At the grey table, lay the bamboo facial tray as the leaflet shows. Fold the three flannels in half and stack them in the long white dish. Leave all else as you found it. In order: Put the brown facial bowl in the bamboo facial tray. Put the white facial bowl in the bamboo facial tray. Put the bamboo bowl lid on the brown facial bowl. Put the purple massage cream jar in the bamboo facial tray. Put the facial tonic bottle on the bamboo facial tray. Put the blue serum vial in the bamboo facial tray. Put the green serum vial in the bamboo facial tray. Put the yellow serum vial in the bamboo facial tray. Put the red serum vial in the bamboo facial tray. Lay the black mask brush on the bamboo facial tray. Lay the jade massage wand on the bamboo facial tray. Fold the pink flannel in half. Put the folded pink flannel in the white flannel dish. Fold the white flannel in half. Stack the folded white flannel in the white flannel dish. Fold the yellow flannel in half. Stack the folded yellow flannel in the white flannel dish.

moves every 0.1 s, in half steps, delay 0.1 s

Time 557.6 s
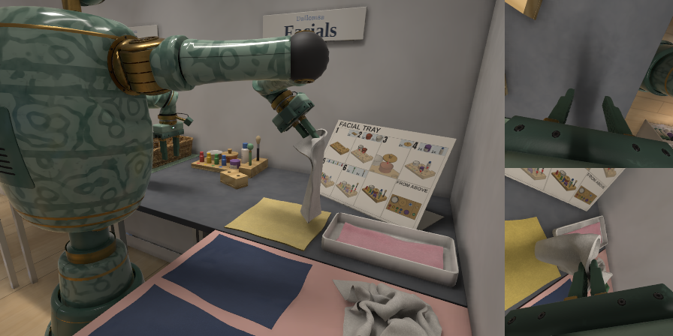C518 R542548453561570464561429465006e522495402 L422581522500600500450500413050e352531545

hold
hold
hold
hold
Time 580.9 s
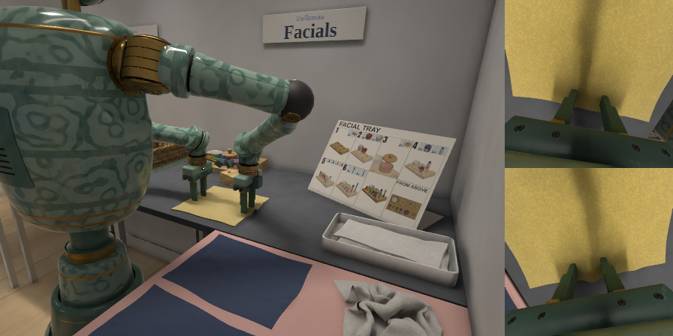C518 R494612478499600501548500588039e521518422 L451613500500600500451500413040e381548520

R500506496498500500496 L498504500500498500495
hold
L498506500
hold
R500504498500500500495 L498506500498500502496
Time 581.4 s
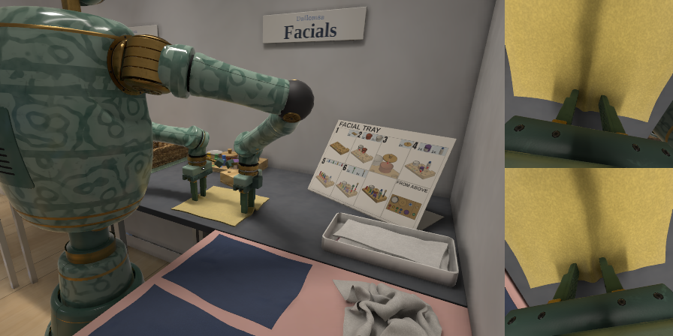C518 R494612478499600500548500588036e521518422 L451613500500600501451501413036e381548520

hold
R500506496 L498504500
hold
R500506496498500500496 L498506500500500500496
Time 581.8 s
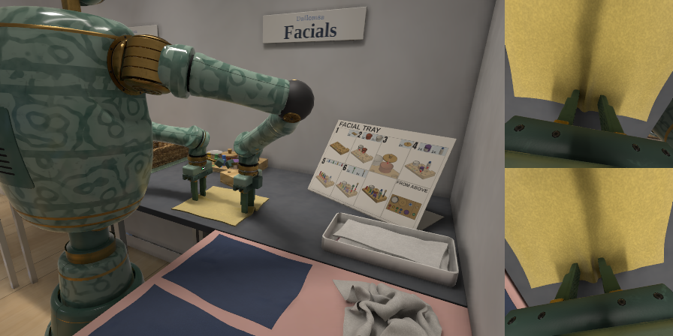C518 R494612478499600501548500588032e521518422 L451613500500600500451500413033e381548520

hold
R500504498
hold
R500506496498500500496 L498504500500500500495
hold
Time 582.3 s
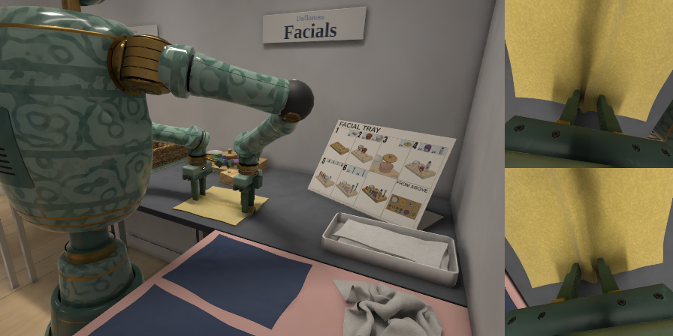C518 R494612478499600500548500588026e521518422 L451613500500600500451500413026e381548520

L498506500
L498506500500500502500
R500506496500500500495 L498506500500500502496
L498504500
hold
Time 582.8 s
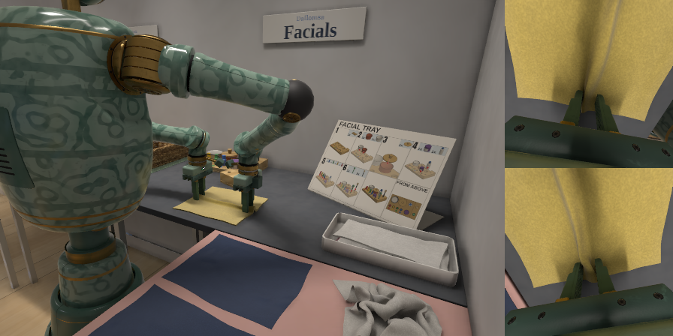C518 R494612478500600501548500588022e521518422 L451613500500600500451500413023e381548520

L498506500
R500504496498500500496 L498506500500500500495
hold
R500506498
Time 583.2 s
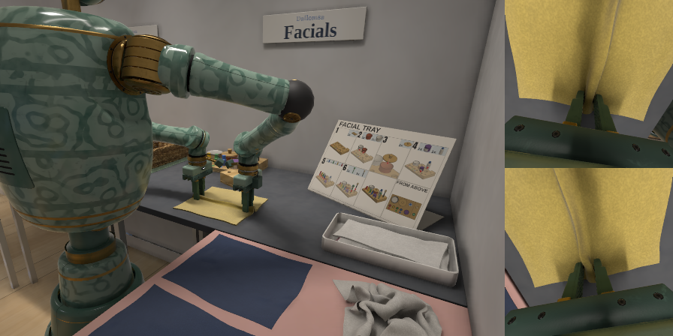C518 R494612478499600500548500588019e521518422 L451613500500600500451500413019e381548520

hold
R500504498500500500495 L498504500500500502496
hold
L498506500
R500506498
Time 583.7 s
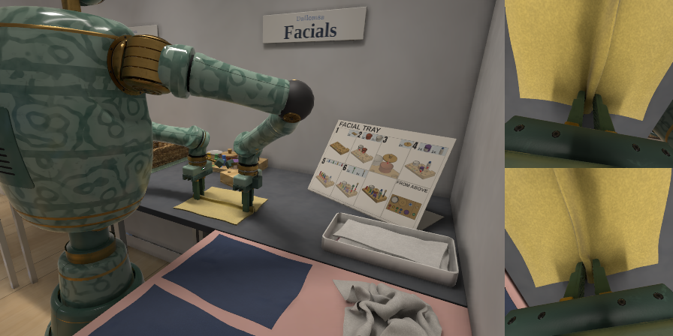C518 R494612478500600501548500588015e521518422 L451613500500600500451500413016e381548519

R500506498498500500496 L498506500500500500495
hold
hold
R500504496
R500504496500500500496 L498504500500498500496
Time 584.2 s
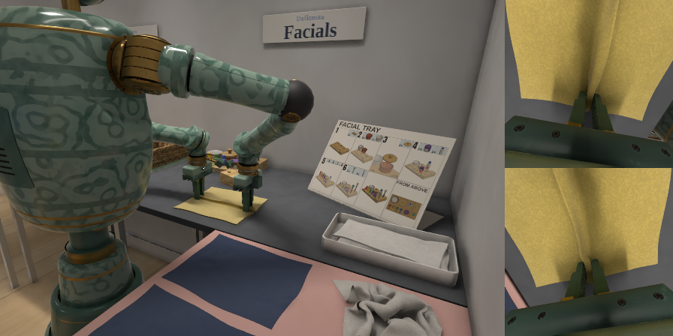C518 R494612478500600500548500588012e521518422 L451613500500600500451500413013e381548520

hold
R502506498498500500496 L498506500498500500496
hold
R502504498 L496506500500500502495
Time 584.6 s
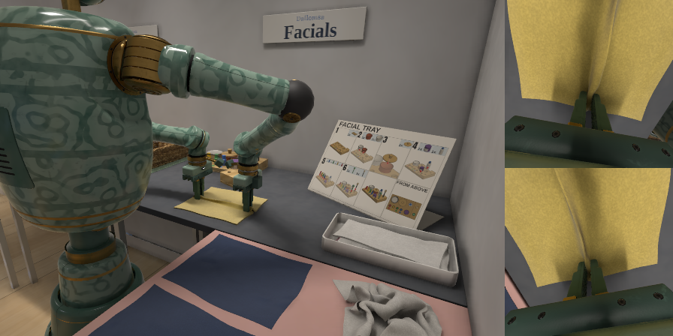C518 R494612478499600500548500588008e521518422 L451613500500600500451500413010e381548520

hold
R502506498500502500500
hold
R502504498
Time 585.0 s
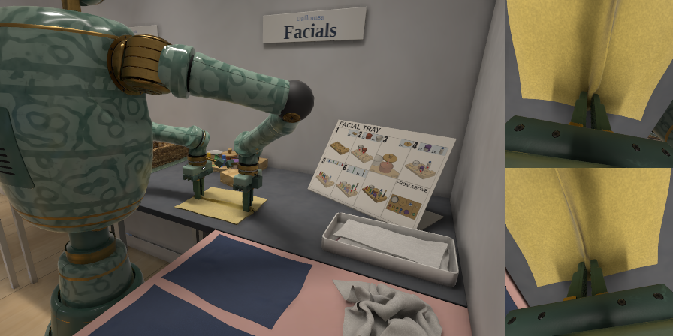C518 R494612478499600500548500588008e521518422 L451613500500600500451500413009e381548520

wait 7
R502506498
hold
R502504498
hold
hold
hold
hold
hold
hold
R502506498
hold
hold
R502504498
hold
hold
hold
hold
R502506498
hold
R502504498
hold
hold
hold
hold
R502506498
hold
hold
R502504498
hold
hold
hold
hold
R502506498
hold
R502504498
hold
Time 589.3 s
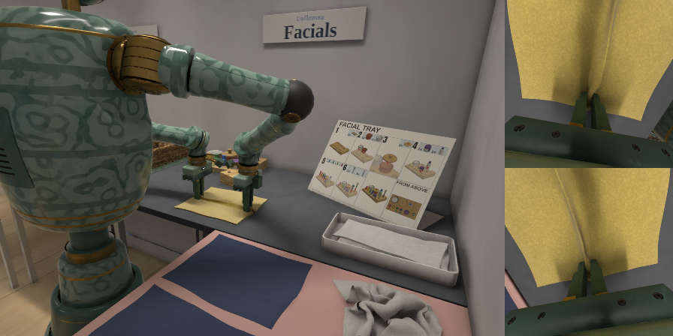C518 R494612478499600500548500588008e521518422 L451613500500600500451500413009e381548520

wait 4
R502506498
hold
hold
hold
R502500498 L498502500
R502494498 L498496500
R500486498 L496486500
R498474498 L496474500
R498462498 L496462498
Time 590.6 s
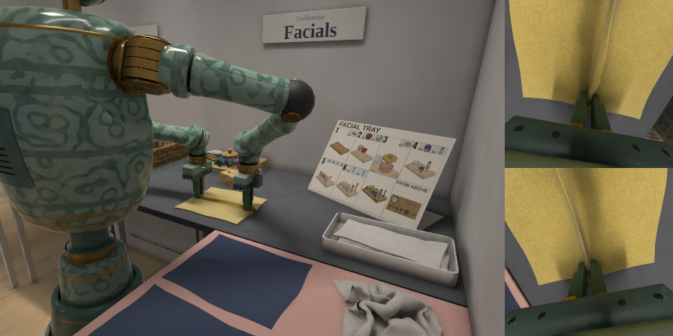C518 R494610478499600500548500588008e521516421 L450610500500600500452500413009e381547521

R496454497 L496454498
R494452497 L492452497
R491454495 L489452495500502500500
R487454493 L489454493
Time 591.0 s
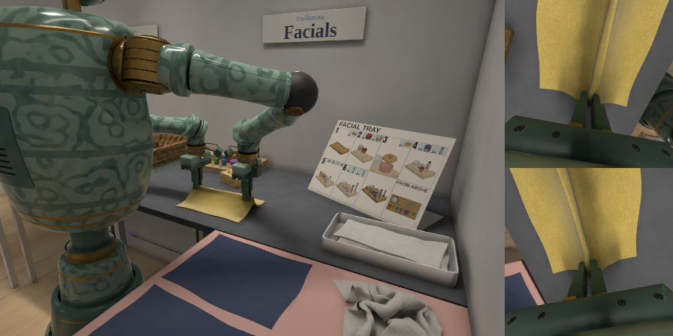C518 R493600477499600500548500588008e522512418 L449600500500600500451500413009e380542525

R485454492 L487456493
R483456490 L483456492
R480458488 L480458488
R478460486 L478460488
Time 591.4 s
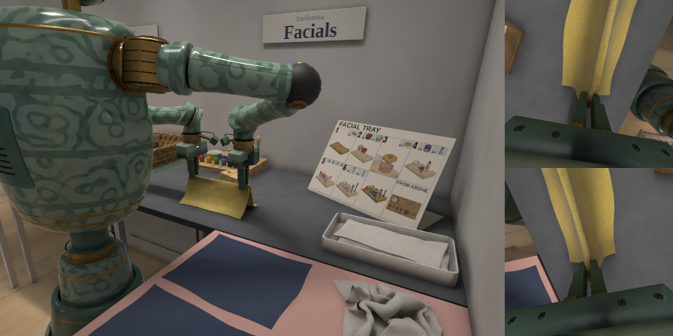C518 R489590475500600500548500588008e523508415 L446590498500600500451500413009e380537530

R474462485498502500500 L474462487
R472464483 L472464483
R468468482 L470468481
R463476480 L466476482500502500500e490488513
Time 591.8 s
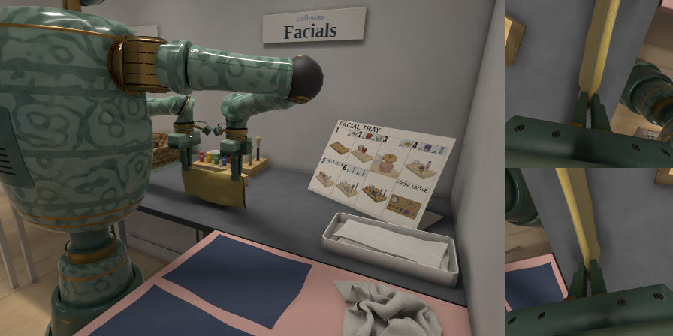C518 R484581472500600500549500587008e523505414 L440582495500600500451500413009e378531534

R463482478 L463482480e487494512
R467488480500502500500 L468488482
R474496483 L474494485
R480500488 L483500490
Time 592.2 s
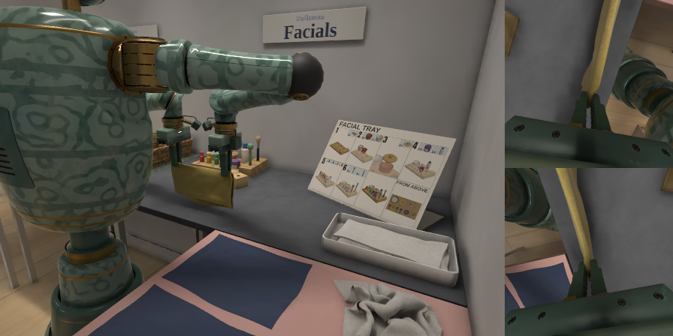C518 R476578467500600500550500587008e523504414 L433579491500600500450500413009e376530536

R487500493 L489500495
hold
L498500498
hold
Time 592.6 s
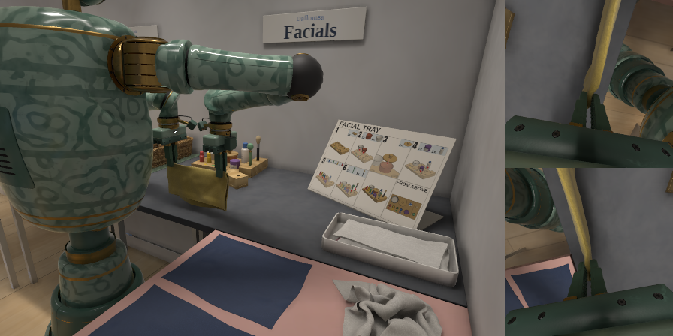C518 R474578466500600500550500587008e523505415 L431579490500600500450500413009e375530537

hold
hold
hold
R500500500500500498500
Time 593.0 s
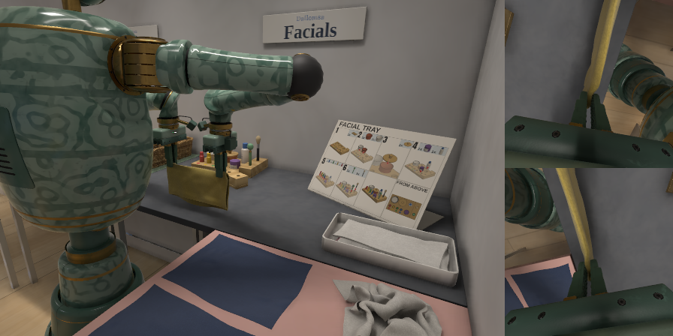C518 R474578466499600500550500587008e523505415 L431579490500600500450500413009e375530537

hold
hold
hold
hold
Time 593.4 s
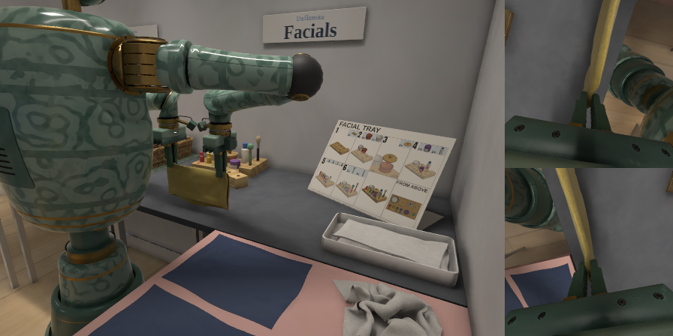C518 R474578466500600500550500587008e523505416 L431579490500600500450500413009e375530537

hold
hold
hold
hold
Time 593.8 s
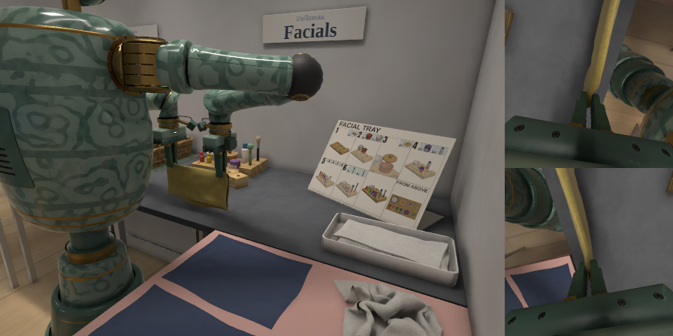C518 R474578466500600500550500587008e523505416 L431579490500600500450500413009e375530537

hold
hold
R500500502 L502500502
R502502504 L503502506498500502500
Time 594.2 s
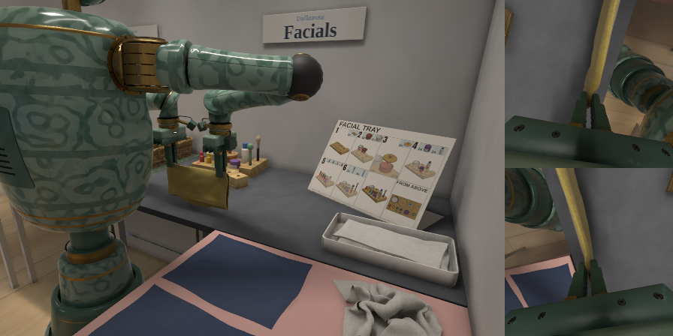C518 R474578466500600500550500587008e523505416 L431579490500600500450500413008e375530537

R507504509498500502500 L505504511
R510508517 L508508517498500500500
R511512523496500502500 L513512521496500502500
R513514525494500503500 L515514524496502502500
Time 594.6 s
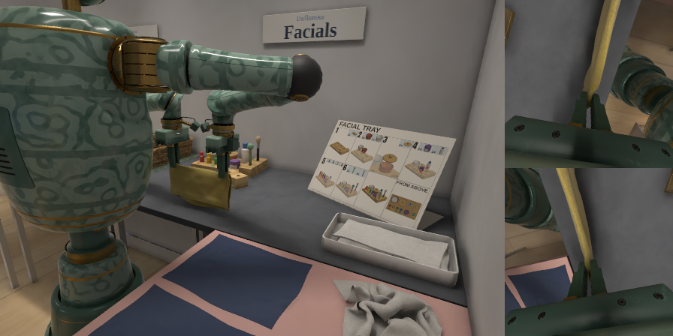C518 R476580470499600498550503587008e523505418 L433581493498600498451497413008e375531536

R517514526e497500525 L515516526496502502500
R517516526496500502500e499498522 L515516526494500503500
R515518526494500503500 L515516526494500503500
R515518524494500503500 L515518526496500502500
